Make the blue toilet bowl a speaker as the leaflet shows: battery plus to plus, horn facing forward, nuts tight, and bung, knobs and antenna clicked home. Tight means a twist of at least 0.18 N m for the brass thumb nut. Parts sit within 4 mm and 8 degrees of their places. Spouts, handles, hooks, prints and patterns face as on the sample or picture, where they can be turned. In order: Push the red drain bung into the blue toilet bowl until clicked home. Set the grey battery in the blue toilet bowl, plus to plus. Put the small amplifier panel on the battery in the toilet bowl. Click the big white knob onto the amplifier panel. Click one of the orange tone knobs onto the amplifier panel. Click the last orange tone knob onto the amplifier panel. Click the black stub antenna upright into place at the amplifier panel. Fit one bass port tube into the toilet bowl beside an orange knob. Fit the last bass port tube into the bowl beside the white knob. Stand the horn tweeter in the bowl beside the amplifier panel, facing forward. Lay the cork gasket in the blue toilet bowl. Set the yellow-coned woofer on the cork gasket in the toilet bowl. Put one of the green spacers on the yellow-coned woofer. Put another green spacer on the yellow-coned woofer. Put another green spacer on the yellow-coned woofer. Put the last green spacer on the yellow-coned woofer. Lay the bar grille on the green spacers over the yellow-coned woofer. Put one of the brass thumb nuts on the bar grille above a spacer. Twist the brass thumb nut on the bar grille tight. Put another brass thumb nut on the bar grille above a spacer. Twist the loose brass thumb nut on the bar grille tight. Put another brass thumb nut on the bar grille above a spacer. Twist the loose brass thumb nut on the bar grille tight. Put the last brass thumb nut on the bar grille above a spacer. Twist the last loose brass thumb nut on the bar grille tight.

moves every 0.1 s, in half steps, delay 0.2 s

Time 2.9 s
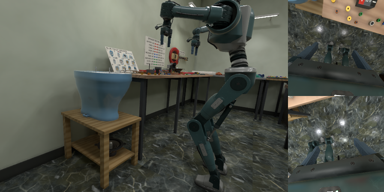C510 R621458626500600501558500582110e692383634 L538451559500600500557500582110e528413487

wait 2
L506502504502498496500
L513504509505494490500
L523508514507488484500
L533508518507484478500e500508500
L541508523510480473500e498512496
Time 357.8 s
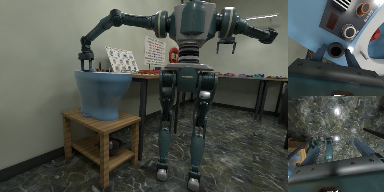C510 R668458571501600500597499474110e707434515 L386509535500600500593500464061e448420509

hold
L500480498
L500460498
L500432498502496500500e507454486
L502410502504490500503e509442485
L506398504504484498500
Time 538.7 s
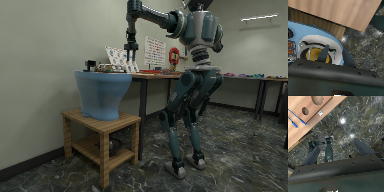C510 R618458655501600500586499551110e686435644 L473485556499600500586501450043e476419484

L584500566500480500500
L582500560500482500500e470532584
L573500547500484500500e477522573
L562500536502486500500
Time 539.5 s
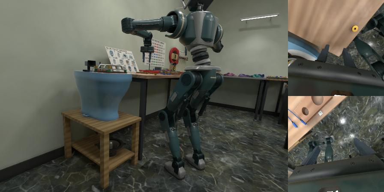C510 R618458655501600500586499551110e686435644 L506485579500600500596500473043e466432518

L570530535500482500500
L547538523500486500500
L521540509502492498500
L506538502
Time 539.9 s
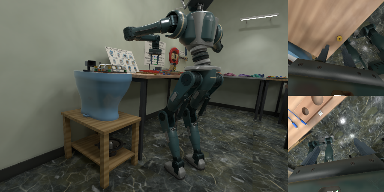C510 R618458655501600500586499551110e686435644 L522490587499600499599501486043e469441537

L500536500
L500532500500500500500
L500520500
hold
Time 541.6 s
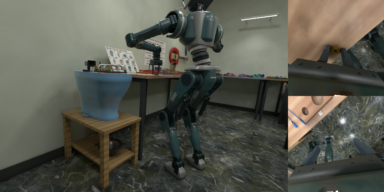C510 R618458655501600500586499551110e686435644 L524511588500600500599500488036e471449535

hold
L500500500
hold
hold
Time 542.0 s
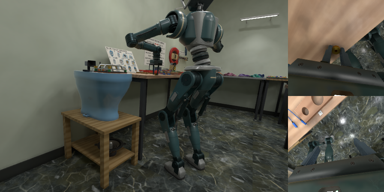C510 R618458655501600500586499551110e686435644 L524511588500600500599500488025e471449535

hold
L500482500500498500500
L498462500500496500500
L494436500500488500500
L488418497500478500500
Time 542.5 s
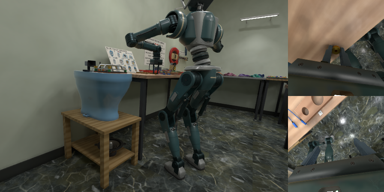C510 R618458655501600500586499551110e686435644 L523505588500600500600500491025e471447535

L474408492500472500500
L459410487500472500500
L439422482498472500500
L423436477498472500500
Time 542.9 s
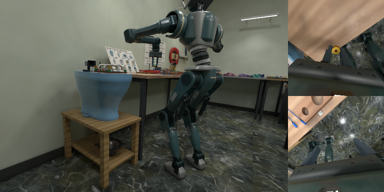C510 R618458655501600500586499551110e686435644 L518488587500600501600500508025e468439531

L412456474500470500500
L406472472500470500500
L402486471500472500500
L400494471500474500500
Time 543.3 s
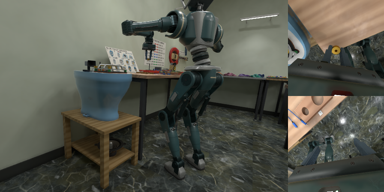C510 R618458655500600500586499551110e686435644 L497477580501600500595499532025e466430515

L400500469500476502500
L400500469500476502500
L398500469500476502500
L398500469500476500500
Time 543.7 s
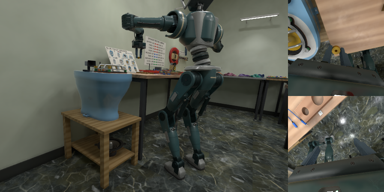C510 R618458655500600500586499551110e686435644 L478477575500600501588500547025e469425500

L400500471500476500500
L400502471500476502500
L400504469500476502500
L400506469500474502500
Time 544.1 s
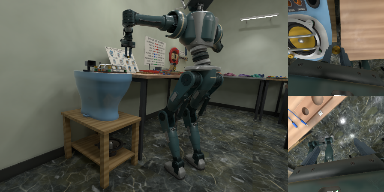C510 R618458655500600500586499551110e686435644 L453477567500600501577500564025e471423495

L404510472500474500500
L410518474500476500500
L431528481500480502500
L457534487498486502500
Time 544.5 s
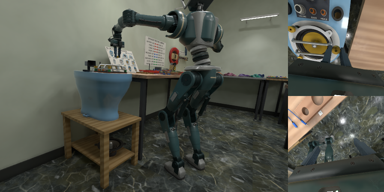C510 R618458655500600500586499551110e686435644 L435479562501600501565499576025e470424496

L480538495498492502500
L494536500e498498502
L502534500
L502528500
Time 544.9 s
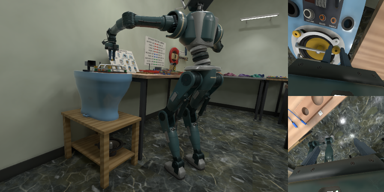C510 R618458655501600500586499551110e686435644 L429487560500600500559501581025e470425498

L502520500
hold
L500500500
hold
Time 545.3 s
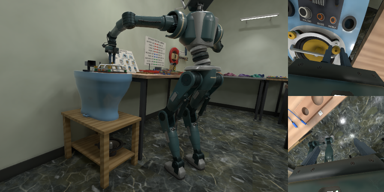C510 R618458655501600500586499551110e686435644 L429491560499600500559500581025e470426498

hold
L500514500
L502530500
L502534500
L500528500
L500524500502500498500
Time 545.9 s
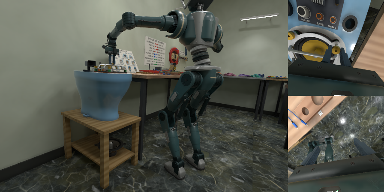C510 R618458655501600500586499551110e686435644 L429495560500600500559500581025e470427499

L500520500
hold
L500504500
hold
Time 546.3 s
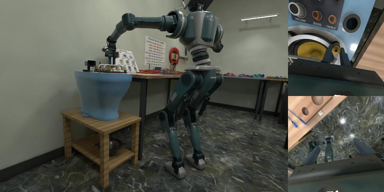C510 R618458655501600500586499551110e686435644 L429500560500600501559499581025e469428499

hold
L500502500500544500500
L500502500500586500500
L500502500500604500500
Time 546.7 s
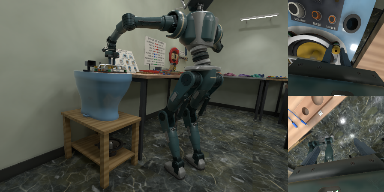C510 R618458655501600500586499551110e686435644 L429500560500600501568499573025e469428499

L500502500500604500500
L502502500500604500500
L502502500502606500500
L502502500502606500500
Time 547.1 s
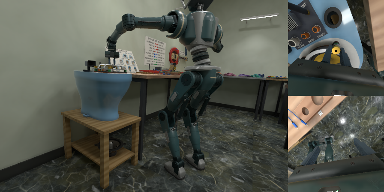C510 R618458655501600500586499551110e686435644 L429500560500600500600500495025e469428500

L502502500502606500500
L502502500500604500500
L502502500500604500500
L502502500502606500500
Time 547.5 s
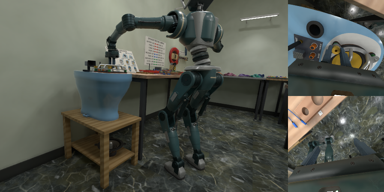C510 R618458655501600500586499551110e686435644 L429500560500600500568500426025e469428500

L502500500502606500500e498490500
L502500500502604500500
L502500500502604500500
L502502500502604500500
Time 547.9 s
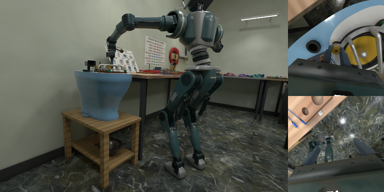C510 R618458655501600500586499551110e686435644 L429500560500600500496500400025e469427500

L502502500502598500500
L502500500502562500500
L502502500500516498510
L502502500500458498508
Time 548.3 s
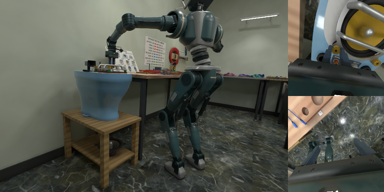C510 R618458655501600500586499551110e686435644 L429500560499600500444500417025e469428500

L502502500500412500500
L500498500500392500500
L500498500500388500500
L500500500500388500500
